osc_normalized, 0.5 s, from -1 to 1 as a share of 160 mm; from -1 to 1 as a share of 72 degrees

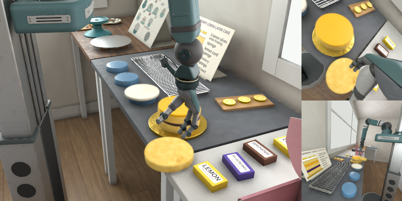R 384 -183 965, -57 -18 -80, 76 24 -60, 95, tips -3 -19 117, 24 90 127, 3 92 128. Camera 269 -979 1469, 6 89 -46, 100 -7 -1

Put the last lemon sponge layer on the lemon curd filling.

[-0.109, -0.051, 0.004, 0.000, 0.000, -0.394, -0.52, 0.000, 0.000, 0.000, -0.011, -0.115, 0.003, 0.006, -0.118, -0.001]
